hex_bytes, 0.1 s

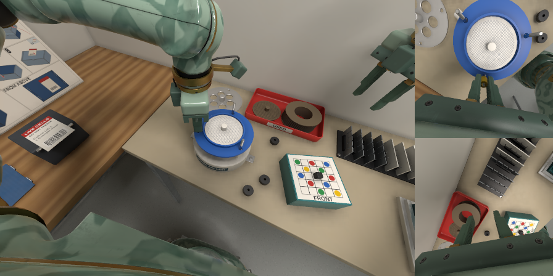R 379 241 281, -1 100 1, 26 1 -96, 42. L -24 293 243, 0 100 2, 6 2 -100, 13. Base. Head 17 56. Camera 409, 0 83 57, 100 0 0

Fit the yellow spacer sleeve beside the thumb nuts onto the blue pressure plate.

8008008008008008009F18018007EF800800800F10800800800800800
